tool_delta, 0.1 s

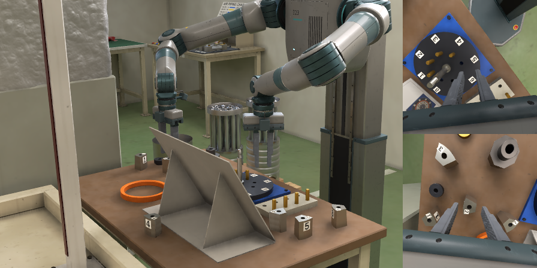R -137 645 2006, 0 100 0, 61 0 -79, 60. L 184 623 1789, -1 100 0, 100 1 2, 29. Base. Camera 725, -1 28 96, 100 3 0

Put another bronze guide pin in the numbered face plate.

R500500500500500500500 L443534497499500500500 B500500500
